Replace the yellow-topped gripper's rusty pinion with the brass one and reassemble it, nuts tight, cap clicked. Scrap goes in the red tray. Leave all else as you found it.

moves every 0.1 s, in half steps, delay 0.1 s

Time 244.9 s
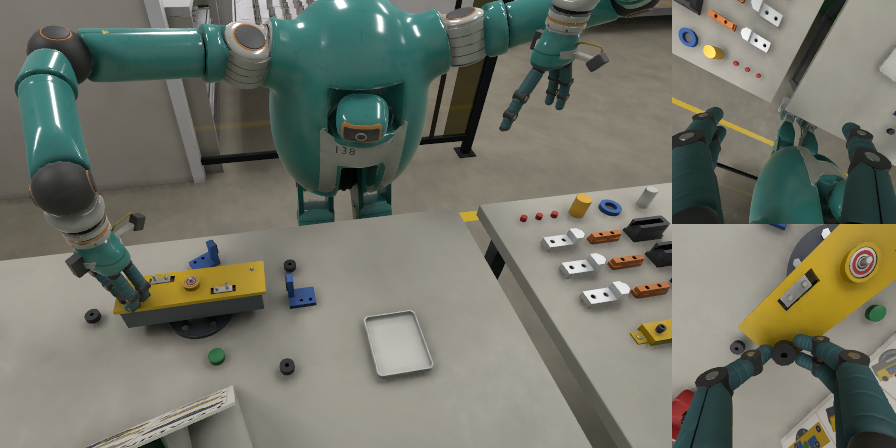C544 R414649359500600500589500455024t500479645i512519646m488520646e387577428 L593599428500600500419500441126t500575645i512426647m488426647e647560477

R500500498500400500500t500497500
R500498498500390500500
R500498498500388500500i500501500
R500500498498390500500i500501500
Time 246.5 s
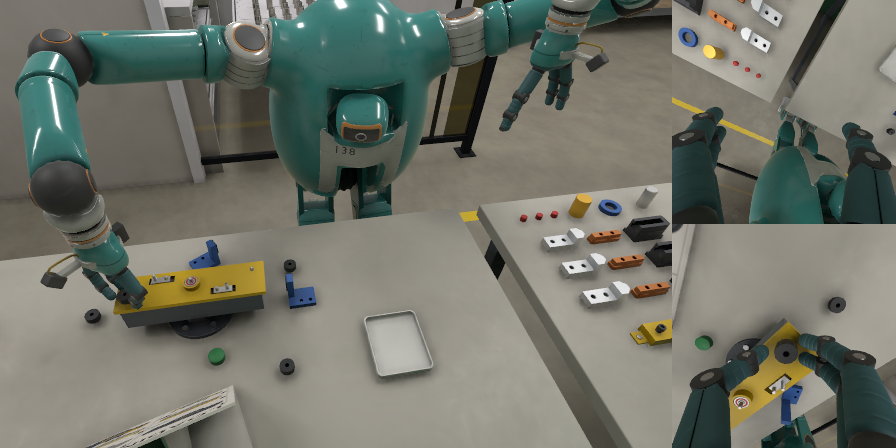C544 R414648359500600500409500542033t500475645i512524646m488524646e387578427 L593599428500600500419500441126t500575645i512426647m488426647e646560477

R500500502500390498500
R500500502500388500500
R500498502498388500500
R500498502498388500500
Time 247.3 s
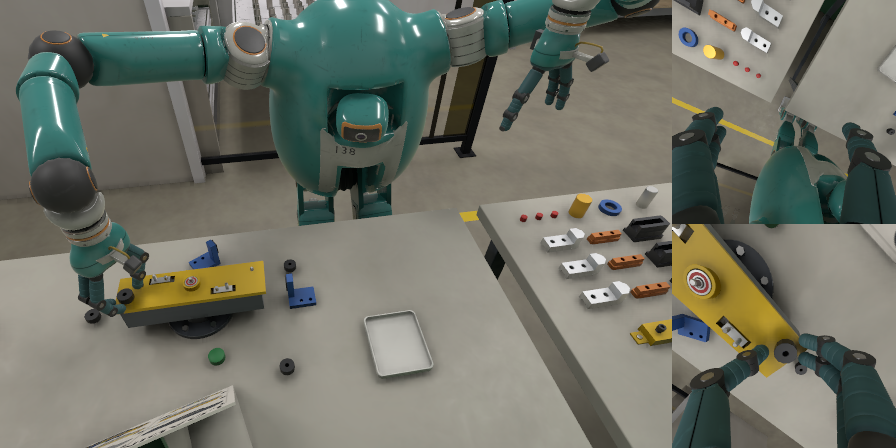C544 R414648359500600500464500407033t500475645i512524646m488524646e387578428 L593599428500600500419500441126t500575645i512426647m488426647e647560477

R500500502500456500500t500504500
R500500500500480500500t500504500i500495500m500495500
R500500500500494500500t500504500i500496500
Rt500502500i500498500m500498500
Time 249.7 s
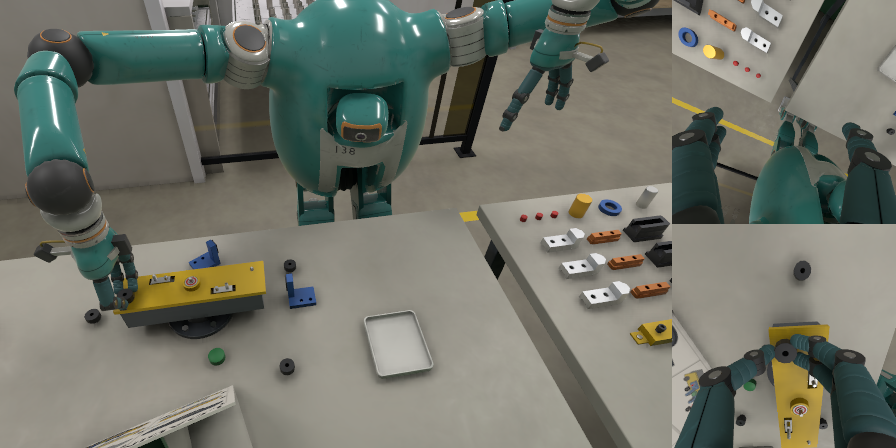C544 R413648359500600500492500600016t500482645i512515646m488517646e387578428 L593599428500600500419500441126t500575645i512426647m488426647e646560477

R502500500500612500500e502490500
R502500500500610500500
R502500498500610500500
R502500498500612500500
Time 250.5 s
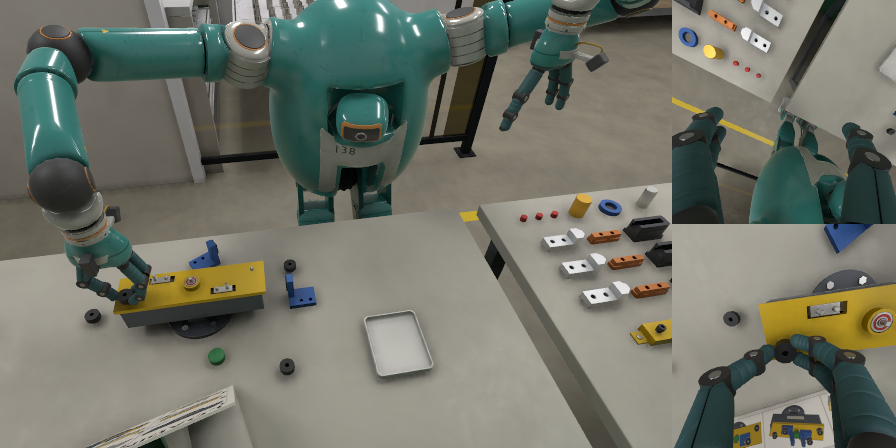C544 R413648359500600500600500499016t500482645i512515646m488517646e387577428 L593599428500600500419500441126t500575645i512426647m488426647e646560477

R502500498500566500500t500503499i500498499m500497499
R500500498500538500500t500499500i500501500m500501500
R500500498500516500500t500498500i500502500m500502500
R500500498500500500500t500497500i500504500m500504500
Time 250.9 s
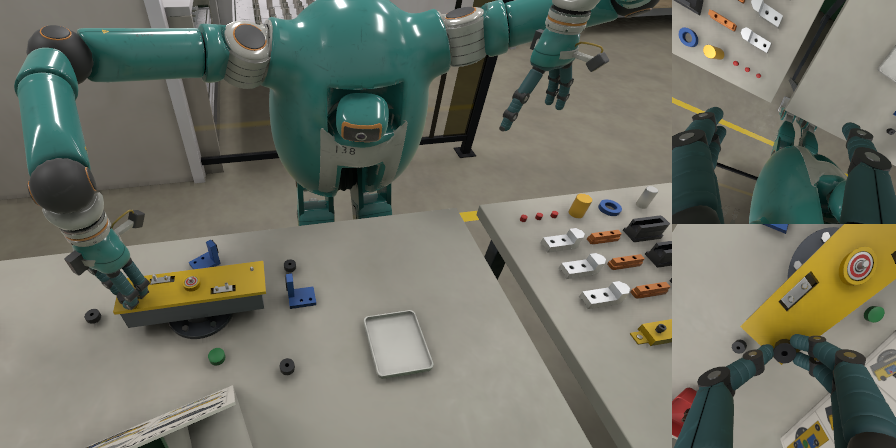C544 R414648359500600500587500451019t500481645i512515646m488517646e387577428 L593599428500600500419500441126t500575645i512426647m488426647e646560477

R500500498500476500500t500497500i500505500m500504500
R500500498500452500500t500495500i500507500m500506500
R498500500498422500500t500497500i500506501
R498500500498400498500t500498500
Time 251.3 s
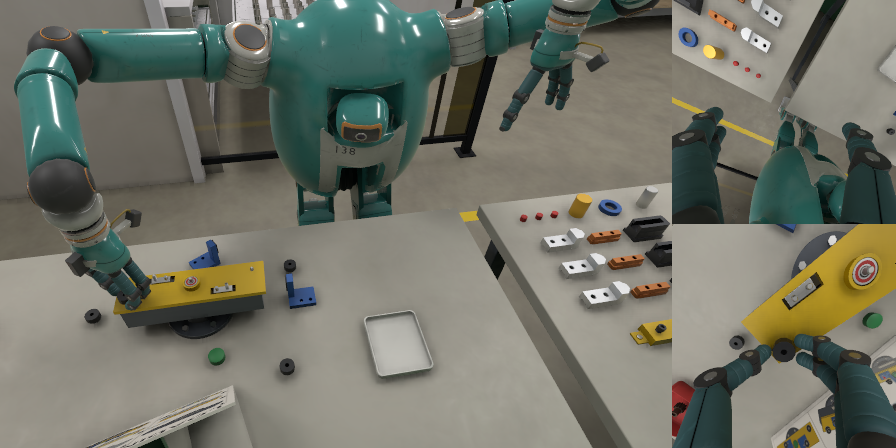C544 R414648359500600500594500465027t500477645i512520646m488522646e387577428 L593599428500600500419500441126t500575645i512426647m488426647e647560477

R500500500500392498500e502496498
R500500498500390500500
R500500498498388500500
R500502500500388500500
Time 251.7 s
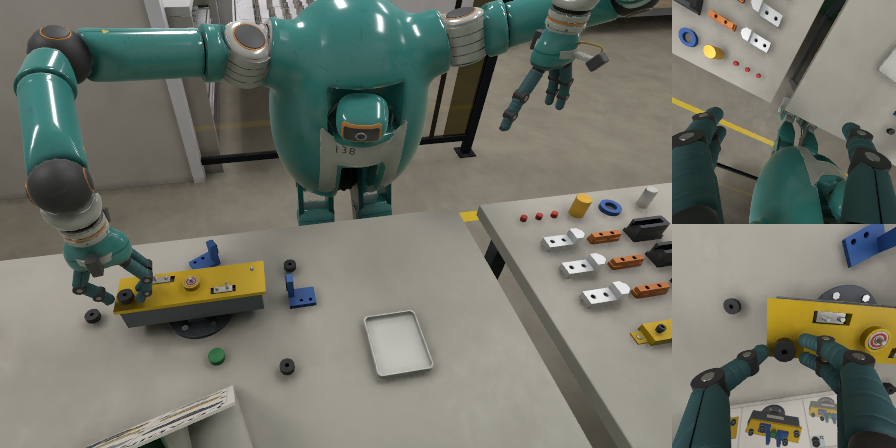C544 R413648359500600500591500540033t500475645i512524647m488525646e387577428 L593599428500600500419500441126t500575645i512426647m488426647e646560477

R500500498500388500500
R502500498498388500500
R502500500498388500500
R502500500500390500500
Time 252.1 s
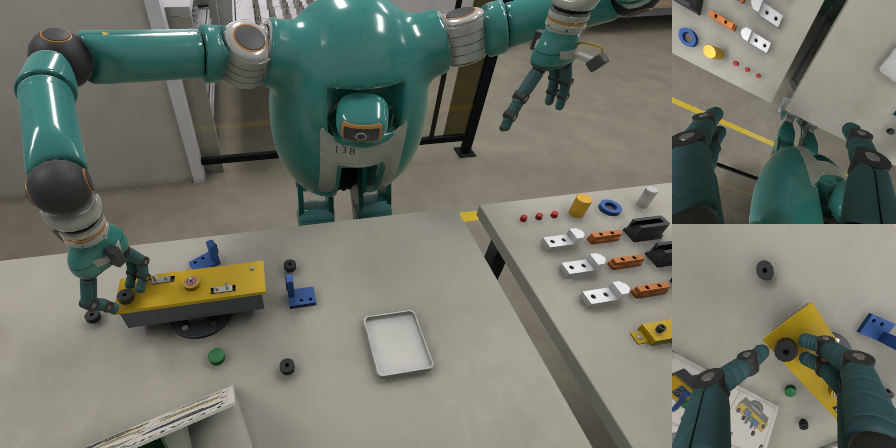C544 R414648359500600500531500595033t500475645i512524647m488525646e387578427 L593599428500600500419500441126t500575645i512426647m488426647e646560477

R502500500500388500500e502496498
R502500500500388500500
R502498500498390498500
R502500500500388498500
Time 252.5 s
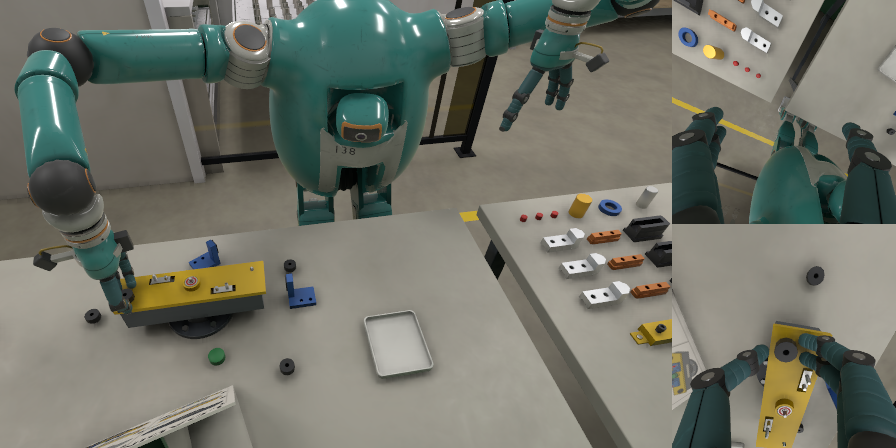C544 R414648359500600500451500587033t500475645i512524647m488525646e387577427 L593599428500600500419500441126t500575645i512426647m488426647e646560477

R500500502500388500500
R500500500498388500500
R500500502498390500500
R500500502500390500500
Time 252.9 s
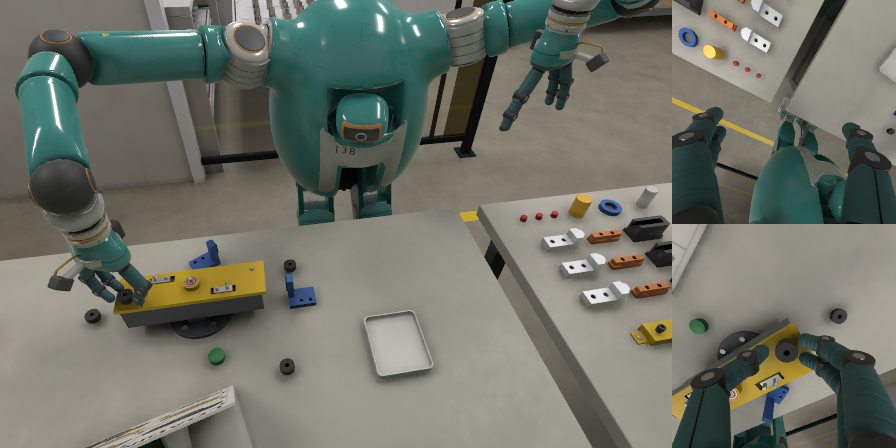C544 R414648359500600500403500523033t500475645i512524647m488525646e387578427 L593599428500600500419500441126t500575645i512426647m488426647e646560477

R500500502500388500500
R500502502500388498500e500494502
R500500502500388498500
R500498500498390500500
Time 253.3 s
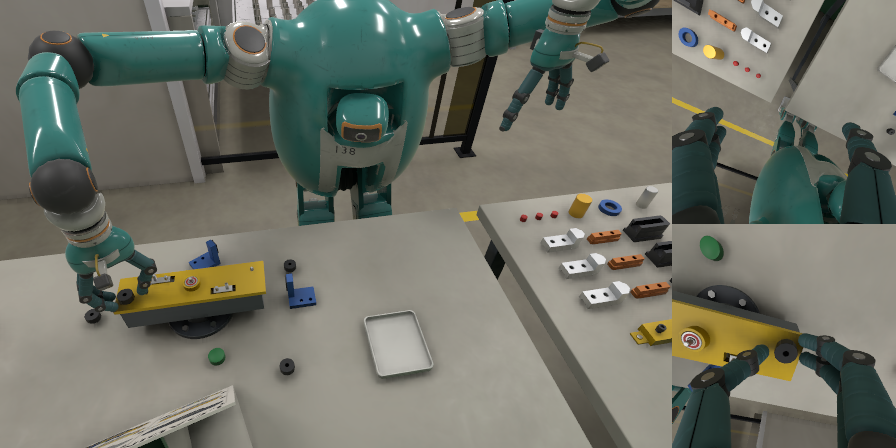C544 R414648359500600500418500443033t500475645i512524647m488525646e387578428 L593599428500600500419500441126t500575645i512426647m488426647e646560477

R498502502498396500500
R498500500500406500500t500504500i500496500m500496500
R500500500500430500500t500505500i500495500m500495500
R500500500500456500500i500495500
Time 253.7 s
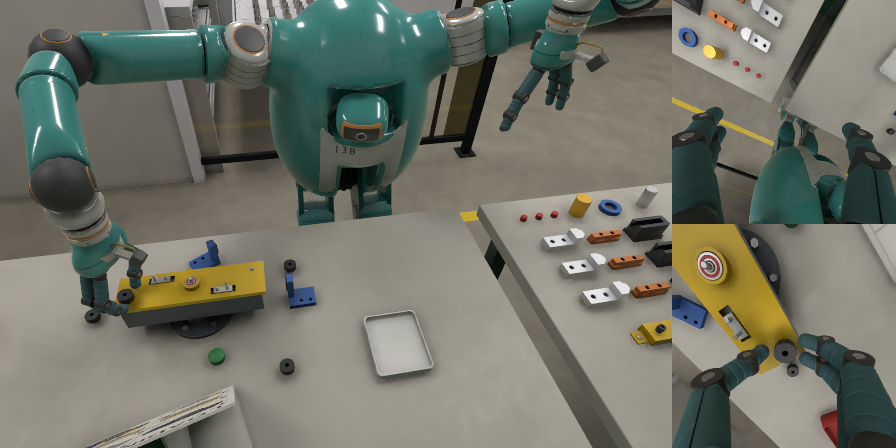C544 R414648359500600500480500402031t500475645i512523647m488524646e387578428 L593599428500600500419500441126t500575645i512426647m488426647e646560477

R500500500500480500500t500505500i500495500m500495500
R500500500500494500500t500502500i500498500m500498500
Rt500511496i500492497m500492497
R500500500t500519491i500486494m500486494
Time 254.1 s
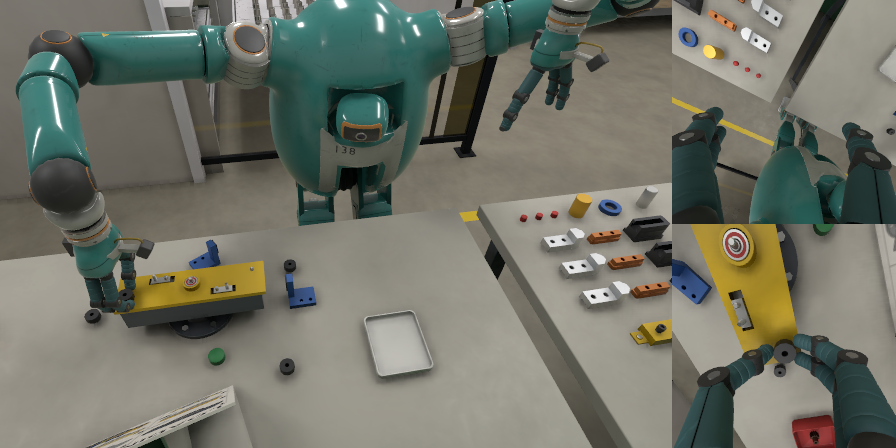C544 R414648359500600500500500400021t500480646i512518647m488519647e387579428 L593599428500600500419500441126t500575645i512426647m488426647e646560477

R500500500500506500500t500514494i500491496m500490496
R500498498500528500500t500513495i500492497m500490497
R500498498500554500500t500515494i500490497m500489497
R502498498500582500500t500516493m500488496
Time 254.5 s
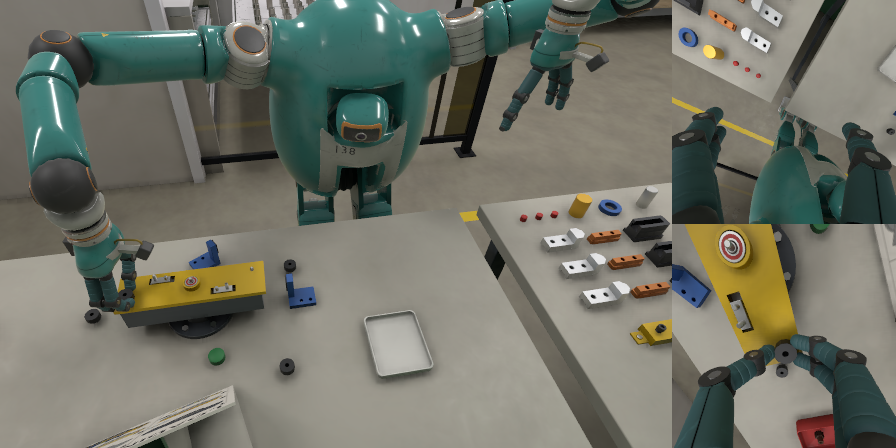C544 R414648359500600500492500400016t500483644i512515645m488517645e387579428 L593599428500600500419500441126t500575645i512426647m488426647e646560477

R502500498500602500500
R502500498502610500500i500490496
R502498498502612500500t500518492i500489495m500487495e504492496
R502498498500612500500t500519491i500487495m500485494
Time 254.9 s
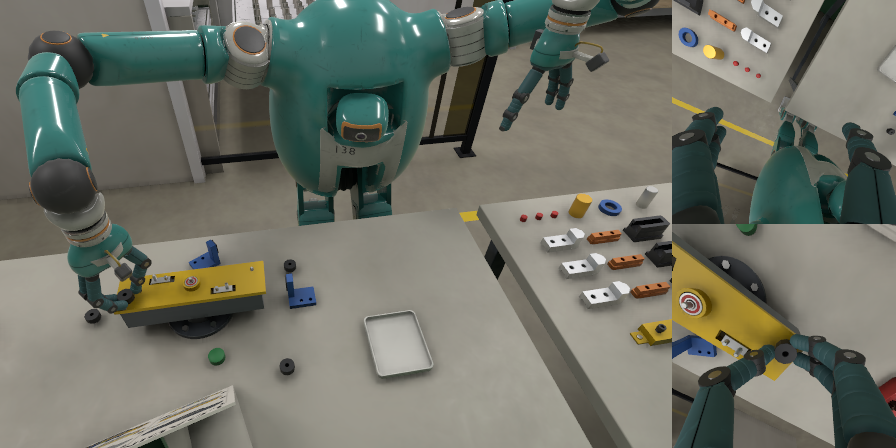C544 R414648359500600500430500429016t500483644i512515645m488517646e387579428 L593599428500600500419500441126t500575645i512426647m488426647e646560477

R500498498500612500500t500520491
R500498498500610500500t500519491
R500500500502610500500
R500498500502612500500
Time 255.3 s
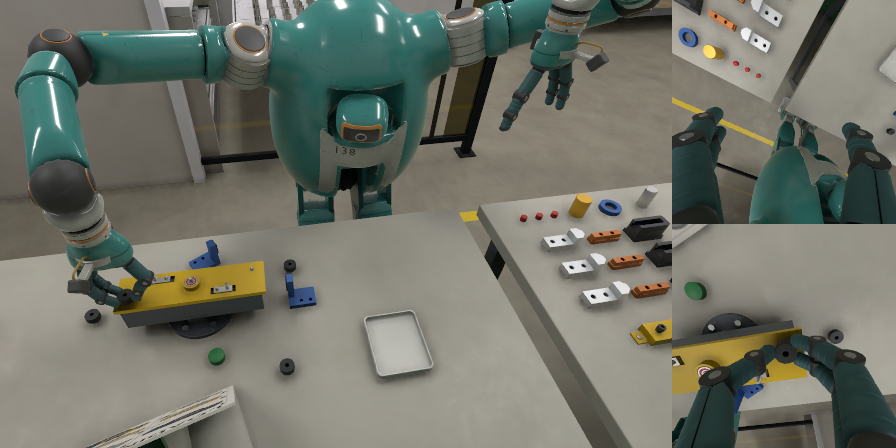C544 R414648359500600500400500504016t500483644i512515645m488517646e387578428 L593599428500600500419500441126t500575645i512426647m488426647e647561477

R500498500502612500500t500516493i500489496m500487495
R500498500500612502500t500517493i500488495
R500498500500612502500t500518492m500486494
R502500500500612500500
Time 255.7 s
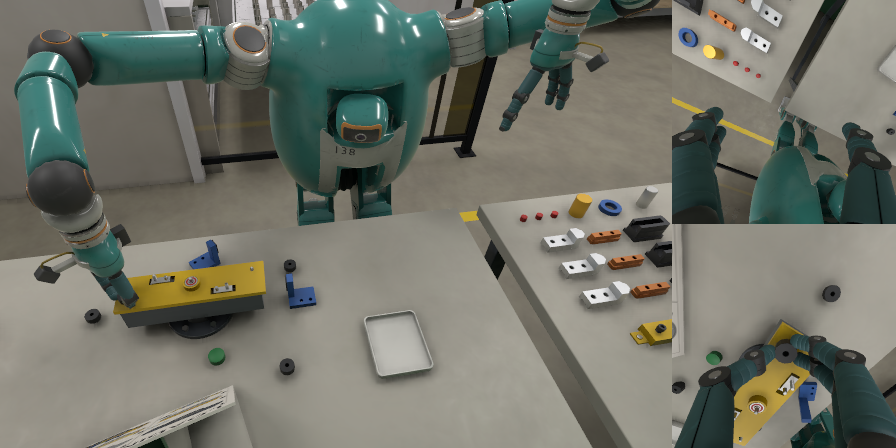C544 R414648359500600500436500576016t500483644i512515646m488517646e387578427 L593599428500600500419500441126t500575645i512426647m488426647e647561477

R502500500500612500500t500517492e502492500
R500498500500612500500
R502498500500612500500
R502498500500610500500
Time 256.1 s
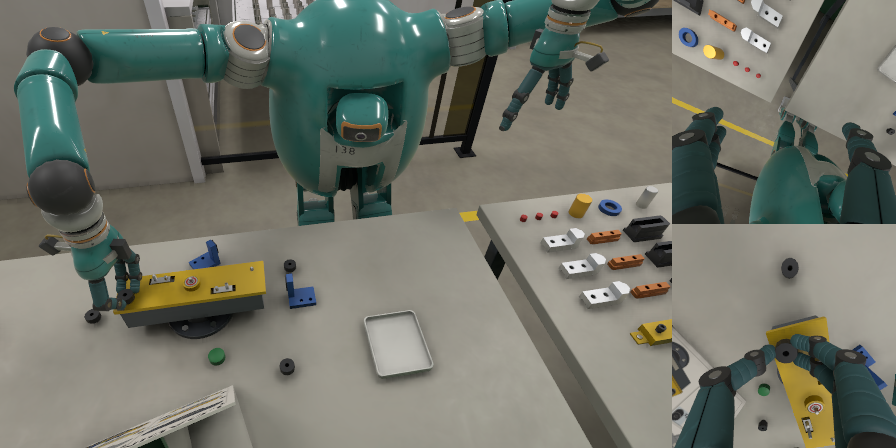C544 R413648359500600500513500599016t500483644i512515645m488517646e387577428 L593599428500600500419500441126t500575645i512426647m488426647e646560477

R502498500500612500500t500518491i500486494m500485494
R502498500500612498500
R502498500500612498500
R502498500500612500500t500519491
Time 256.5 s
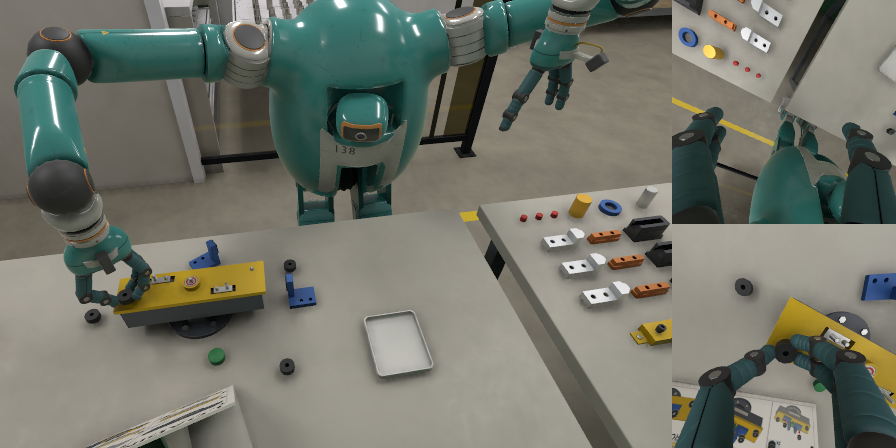C544 R413648359500600500582500557016t500483644i512515645m488517646e387577428 L593599428500600500419500441126t500575645i512426647m488426647e646560477

R504498500500610500500t500520491i500485494m500484494
R504498500500604500500t500521490m500483493
R502498498500592500500t500516493i500489495m500487495e502490500
R502498498500566500500t500506498i500496499m500496499
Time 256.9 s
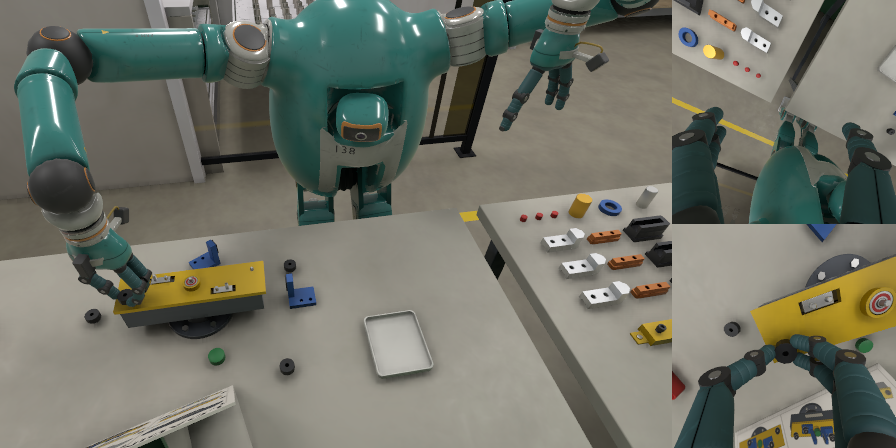C544 R413648360500600500598500480016t500483644i512515645m488517645e387577428 L593599428500600500419500441126t500575645i512426647m488426647e646560477

R502498498500538500500t500499500i500501500m500501500
R502498498500516500500t500498500i500502500m500503500
R500500498500500500500t500498500i500504500m500504500
R500500498500478500500t500497499i500505500m500504500
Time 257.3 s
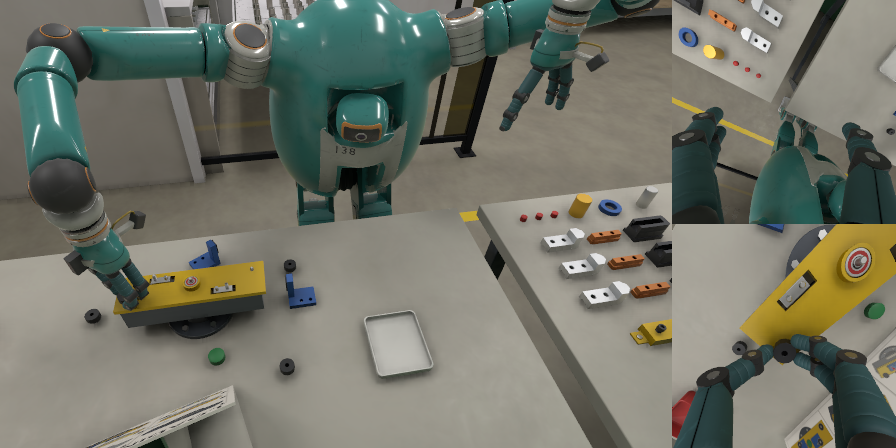C544 R414648359500600500586500449020t500480645i512516645m488518646e387576428 L593599428500600500419500441126t500575645i512426647m488426647e647560477

R500500500500452500500
R498500500500422500500i500502500
R498500500500400500500t500499500i500502500m500501500
R500500498500392500500t500499501i500503501m500502501
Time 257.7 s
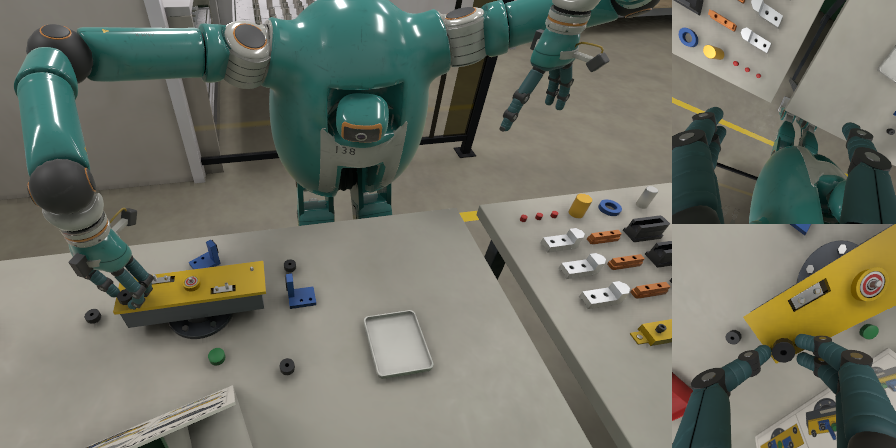C544 R414648359500600500598500481027t500477644i512520645m488522646e387576428 L593599428500600500419500441126t500575645i512426647m488426647e647560477

R500500498498388500500t500498501i500503501
R500500498498388500500t500498501i500503501
R500500498500388500500m500501500
R500500498500388500500m500501500
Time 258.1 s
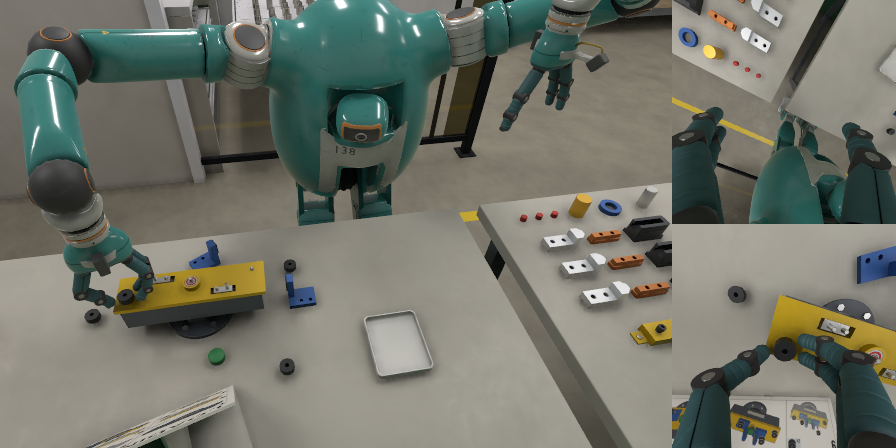C544 R413648359500600500581500559031t500476645i512523646m488523647e387577428 L593599428500600500419500441126t500575645i512426647m488426647e647560477

R500500500500388500500
R502500500500390500500e500496502
R502500500500390498500
R502500498498388498500
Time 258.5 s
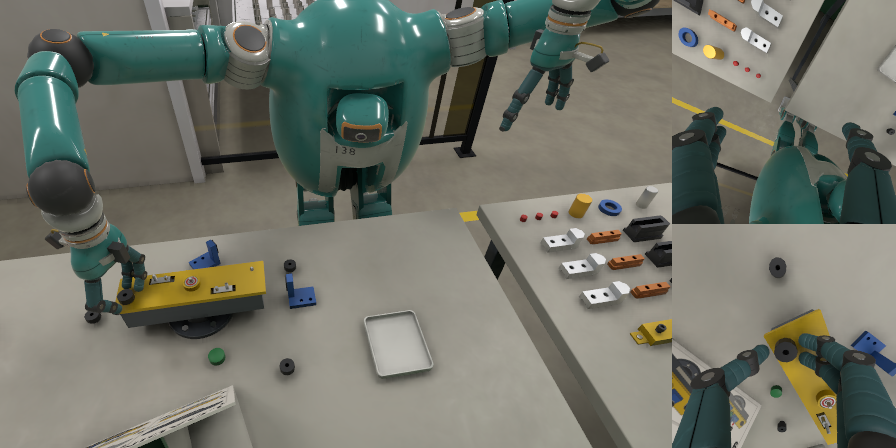C544 R413648359500600500511500599032t500475645i512524647m488524647e387578427 L593599428500600500419500441126t500575645i512426647m488426647e647560477

R502502500498388500500
R502500500498388500500
R502498502500388500500
R502500502500390500500
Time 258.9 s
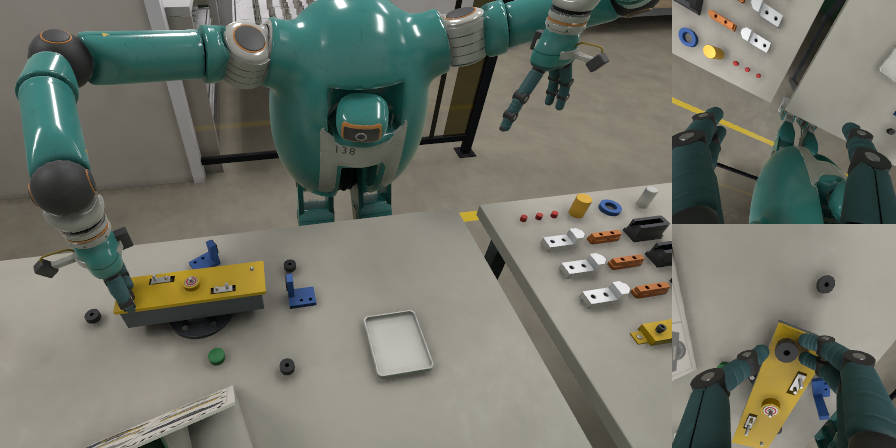C544 R414648358500600499434500575032t500475645i512524647m488524647e387578427 L593599428500600500419500441126t500575645i512426647m488426647e647560477

R502500502500388500500e500494502
R500500502500388500500
R500498500500388498500
R500500502500388498500
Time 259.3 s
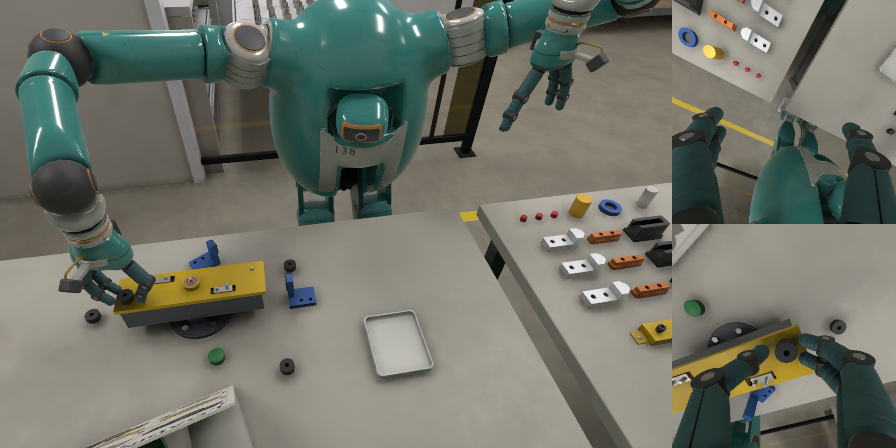C544 R414648359500600500400500502032t500475645i512524647m488524647e387578427 L593599428500600500419500441126t500575645i512426647m488426647e647561477

R500500502498388500500
R498500502498390500500
R498500500500390500500
R498500500500396500500
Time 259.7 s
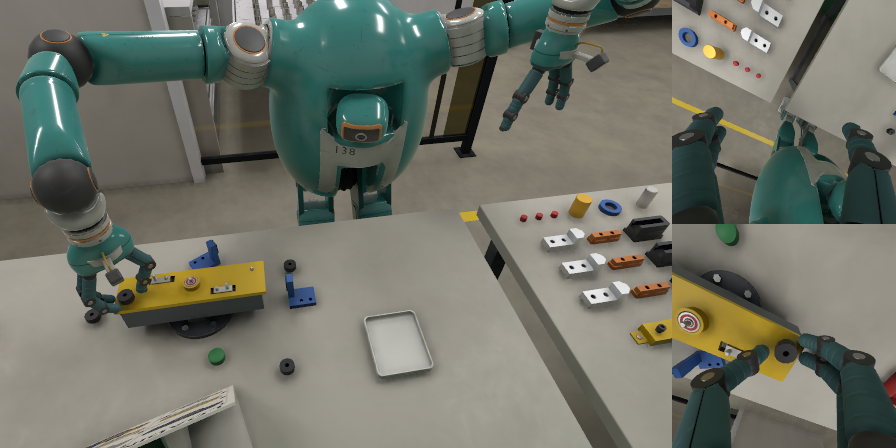C544 R414648359500600499431500428032t500475645i512524647m488524647e387578428 L593599428500600500419500441126t500575645i512426647m488426647e647560477

R500500502500406500500t500504500i500496500m500496500
R500500502500430500500i500495500m500495500
R500500500500456500500t500504500i500495500m500495500
R500500500500480500500t500504500i500495500m500495500
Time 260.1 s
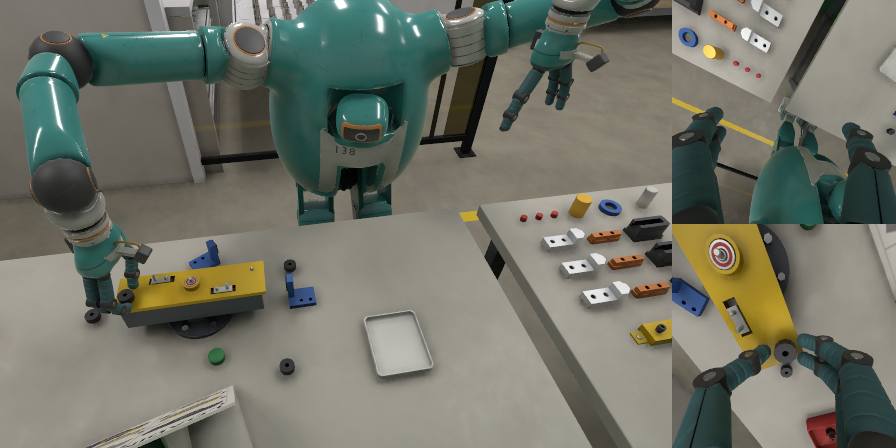C544 R414648359500600500491500400027t500478645i512521647m488521647e387579428 L593599428500600500419500441126t500575645i512426647m488426647e647560477

R500500500500494500500t500502500i500498500m500498500
Rt500512496i500491497m500491497
Rt500519492i500485494m500485494
R500500500500504500500t500513495i500491497m500489496
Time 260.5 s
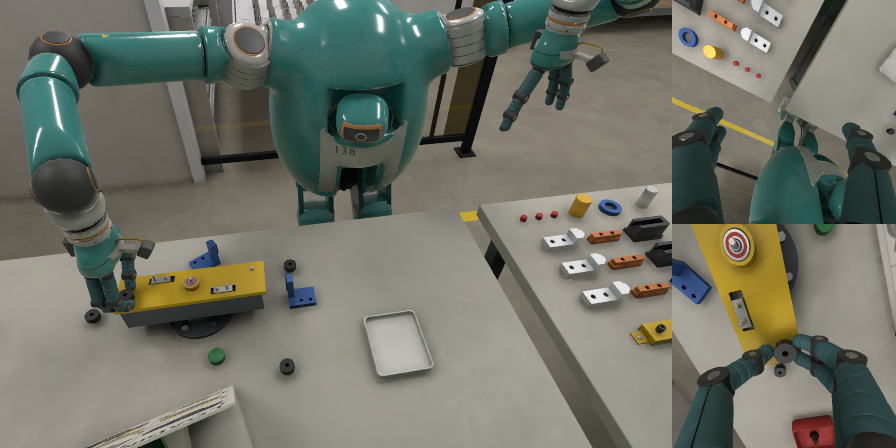C544 R414648359500600500500500400019t500481645i512516646m488518647e387579428 L593599428500600500419500441126t500575645i512426647m488426647e647560477

R500500498500528500500m500489496
R500500498500556500500t500514495i500491497m500488496e502490500
R500500498500584500500
R502500498500606500500
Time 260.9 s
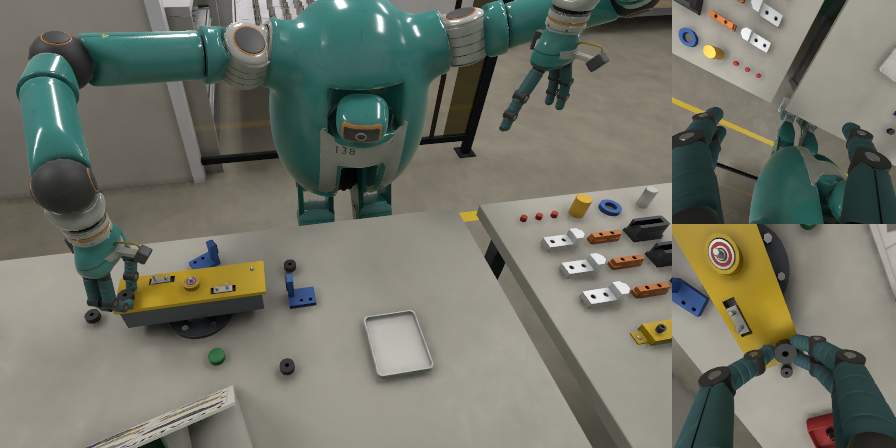C544 R414648359500600500480500402016t500482645i512515646m488517646e387578428 L593599428500600500419500441126t500575645i512426647m488426647e647561477

R500500498500616500500
R500500498500616500500
R500500498502616500500t500516493i500490496m500487495
R500500498502618500500
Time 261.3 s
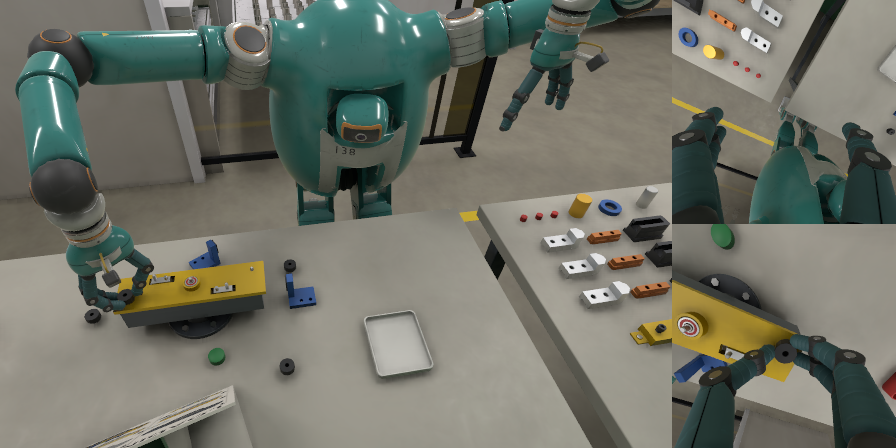C544 R414648359500600500415500448016t500483645i512515646m488517646e387578428 L593599428500600500419500441126t500575645i512426647m488426647e647561477

R500500498500618500500t500515494
R500500500500616500500m500487496
R500500500500616500500
R500500500502618500500e504492496
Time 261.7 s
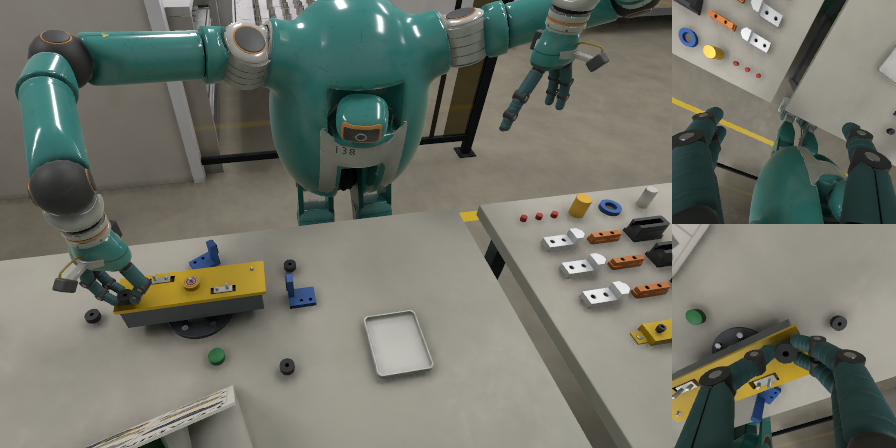C544 R414648359500600500405500531016t500483645i512515646m488517646e387578428 L593599428500600500419500441126t500575645i512426647m488426647e647561477

R500500500502616500500
R502500500500616500500
R502500500500618500500t500513495i500491497m500488496
R502500500502616500500t500516493i500488496m500485495
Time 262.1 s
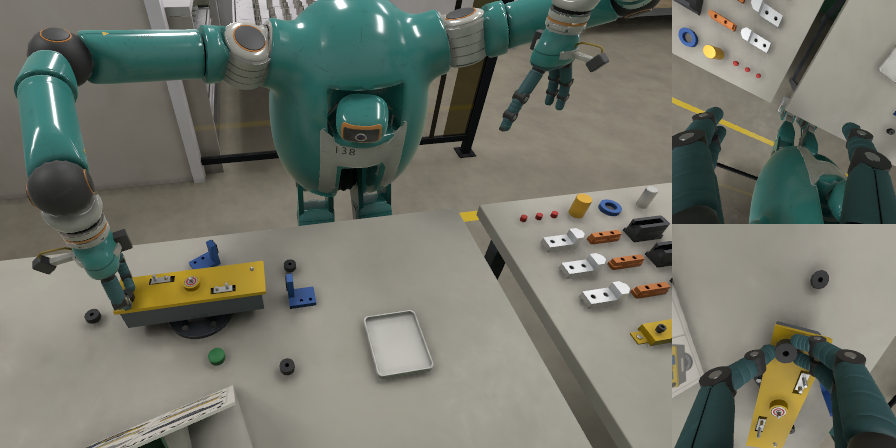C544 R413648359500600500463500593016t500483645i512515646m488517646e387577427 L593599428500600500419500441126t500575645i512426647m488426647e647561477

R502500500502616500500t500525487i500481492m500478490
R502500500500616500500t500526486
R502500500500618500500t500527486i500480491m500477490
R502498500500618500500
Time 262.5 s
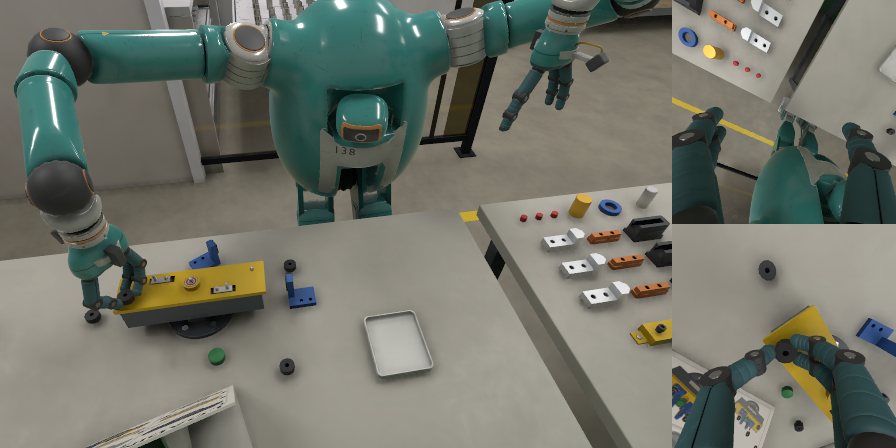C544 R413648359500600500547500588015t500483644i512515646m488517646e387577428 L593599428500600500419500441126t500575645i512426647m488426647e647561477

R502498500500616500500
R504500500500614500500
R504500500500600500500e504492496
R504498498500580500500
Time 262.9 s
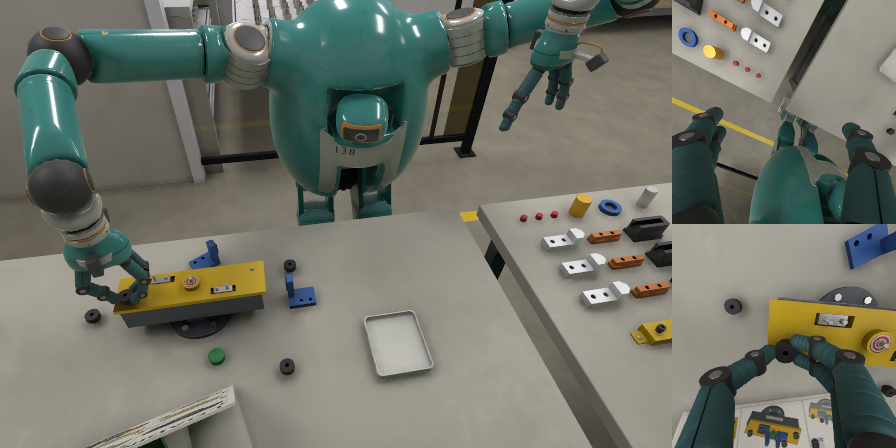C544 R413649359500600500598500522015t500483644i512515646m488516646e387577428 L593599428500600500419500441126t500575645i512426647m488426647e647561477

R502498498500558500500
R502500498500536500500
R502498498500518500500
hold
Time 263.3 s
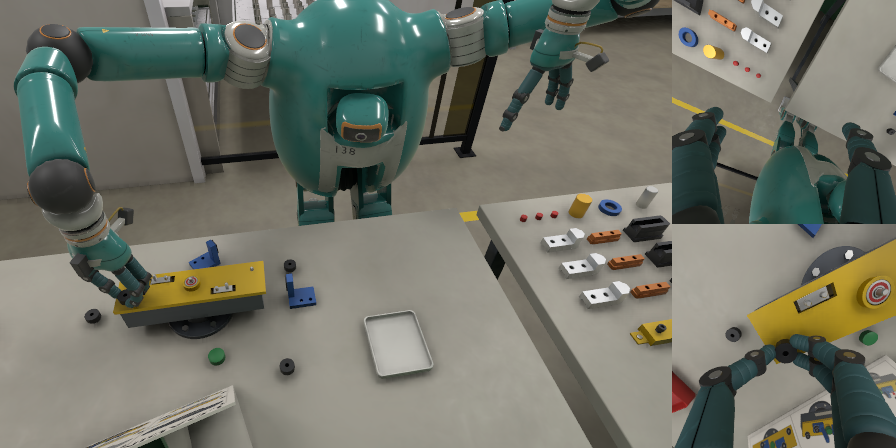C544 R413649360500600500597500477015t500483644i512514645m488516646e387576428 L593599428500600500419500441126t500575645i512426647m488426647e647560477

hold
R502498498500516500500
R502498498500532500500
R502498498500534500500
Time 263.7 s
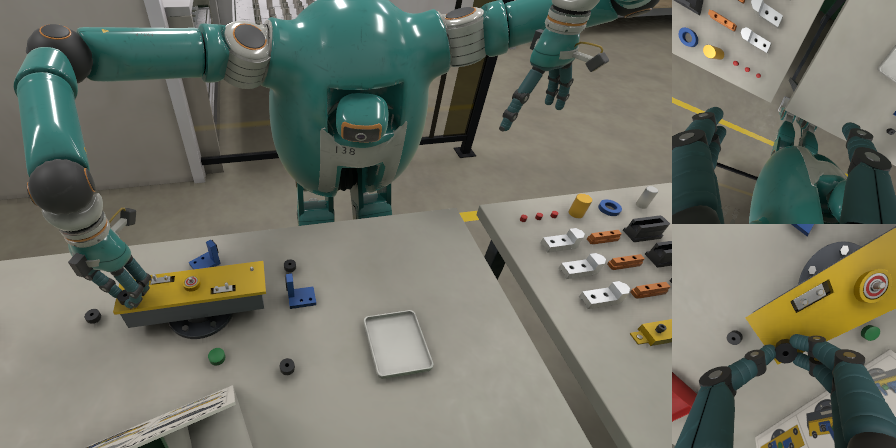C544 R413649360500600500595500469015t500483644i512514645m488516646e387576428 L593599428500600500419500441126t500575645i512426647m488426647e647560477

R502498498500526500500
R502498498498514500500
hold
hold
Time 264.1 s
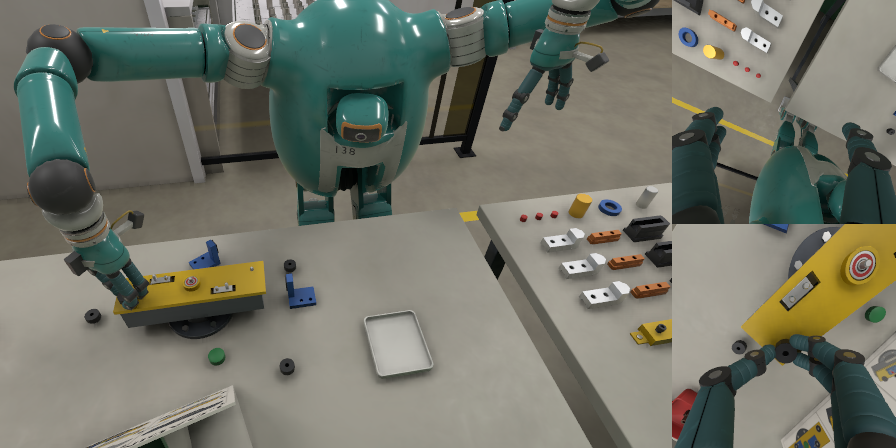C544 R413649360500600500588500452015t500483644i512514645m488516646e387576428 L593599428500600500419500441126t500575645i512426647m488426647e647560477

R502498496500500500500t500520490i500485494m500482493
Rt500507497i500495498m500494498
Rt500499500i500501500m500501500
Rt500499500i500502500m500502500
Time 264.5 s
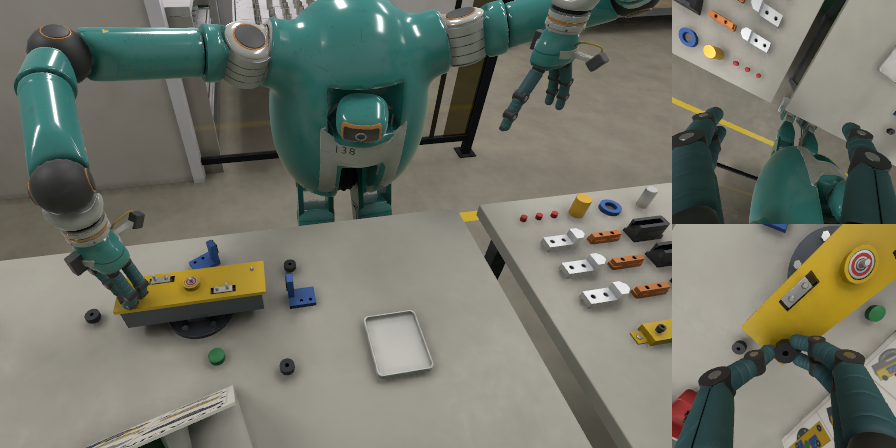C544 R413648360500600500588500452017t500482645i512514646m488517646e387576428 L593599428500600500419500441126t500575645i512426647m488426647e647560477

R500500498t500498500i500504500m500503500
Rt500497500i500504500m500504500
Rt500495500i500507500m500506500
Rt500495500i500506501
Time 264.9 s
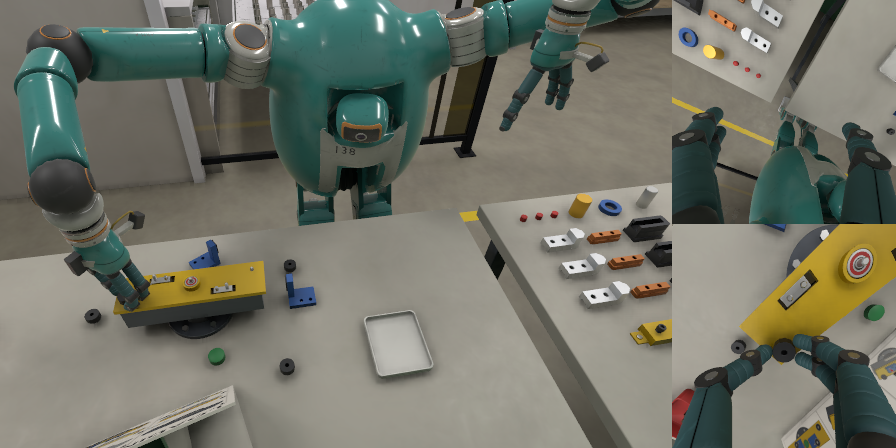C544 R414648359500600500588500452024t500478645i512519646m488520646e387576428 L593599428500600500419500441126t500575645i512426647m488426647e647560477

Rt500497500
hold
R500500500500496500500i500501500
R500500500500478500500i500501500
R500500500500452500500
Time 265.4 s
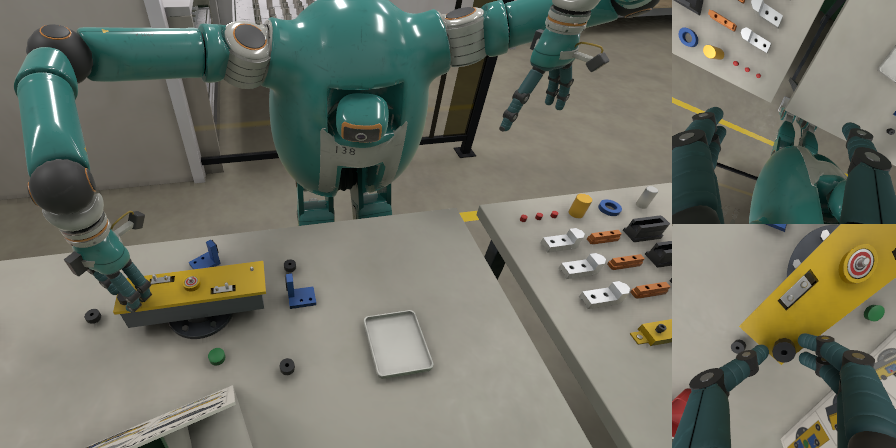C544 R414648359500600500588500453033t500474645i512524647m488524646e387576428 L593599428500600500419500441126t500575645i512426647m488426647e647560477

R498500500500422500500
R498500498500402500500
R500500498500392500500
R500500498498390500500
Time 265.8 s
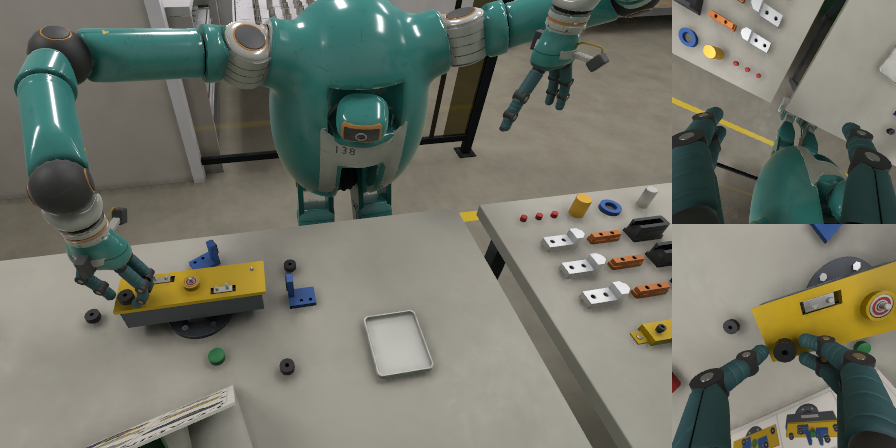C544 R413648359500600500600500503033t500474645i512524646m488524646e387577428 L593599428500600500419500441126t500575645i512426647m488426647e647560477

R500500498498390500500
R500500498500388500500
R502500500500388500500e502496498
R502500500500390498500
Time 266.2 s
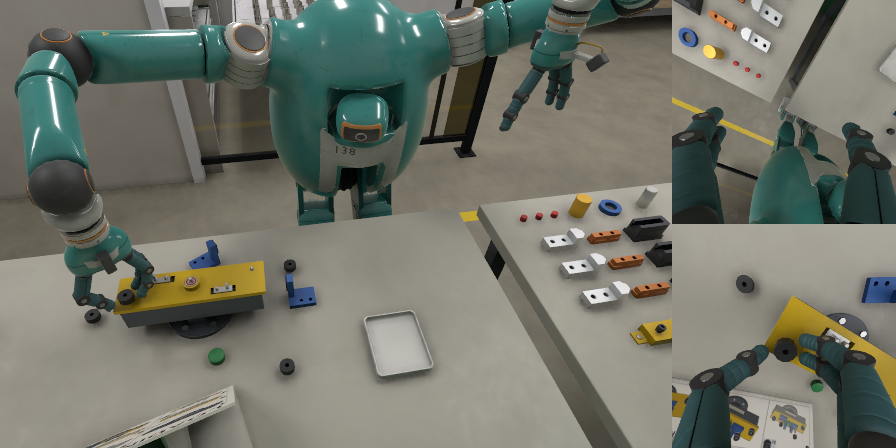C544 R413648359500600500565500576033t500474645i512524646m488524646e387578427 L593599428500600500419500441126t500575645i512426647m488426647e647560477

R502498498498390498500
R502500500498390500500
R502500500498388500500
R502500500500388500500
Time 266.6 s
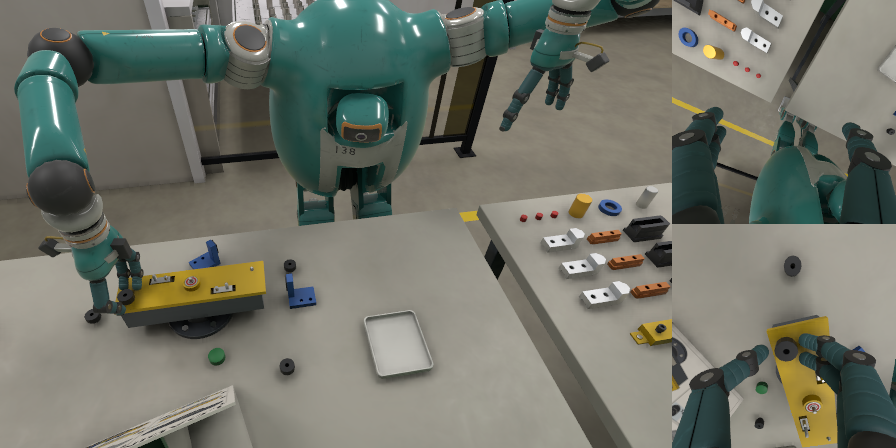C544 R414648359500600500489501599033t500474645i512524646m488524646e387578427 L593599428500600500419500441126t500575645i512426647m488426647e647560477

R502500500500390500500
R500502500500390500500
R500500502500390500500e502496498
R502500502498390500500
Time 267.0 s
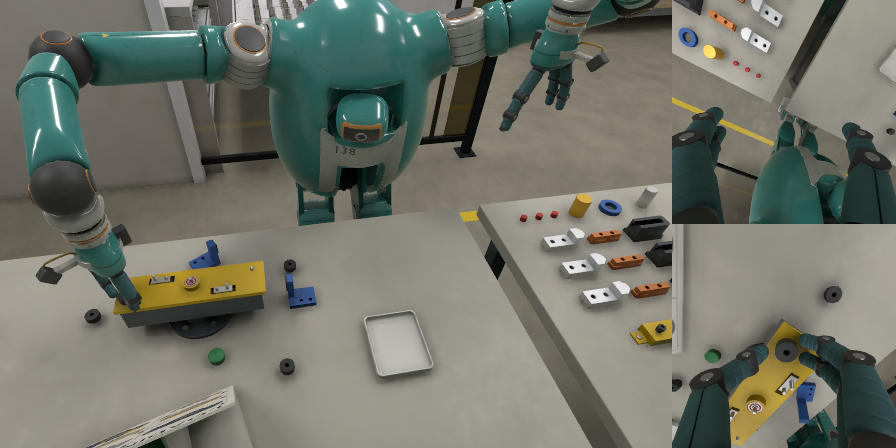C544 R414649359500600500419500559033t500474645i512524646m488524646e387579427 L593599428500600500419500441126t500575645i512426647m488426647e647560477

R502498502498390498500
R500500502500388498500
R498500500500388500500
R500500500498388500500
